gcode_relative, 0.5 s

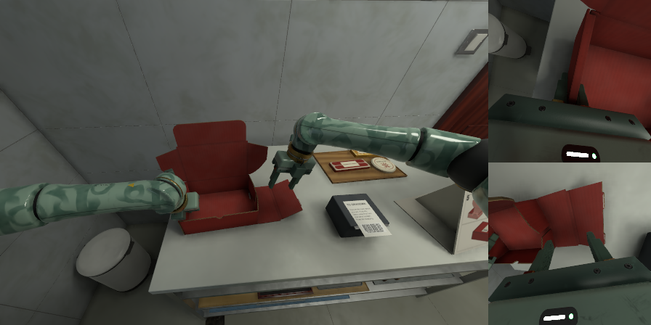R 527 -158 901, -2 23 -97, 6 -97 -23, 64. L 508 165 821, 38 4 -92, 7 -100 -1, 9. Base. Head -4 41. Camera 175 -6 1316, 75 -6 -66, -8 -100 0

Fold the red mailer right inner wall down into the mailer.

T1 G91 G1 X0.8 Y-29.3 Z-56.0 A5.4 B0.6 C-0.1 S69.8
T2 G91 G1 X0.0 Y0.0 Z0.0 A0.0 B0.0 C0.0 S8.0
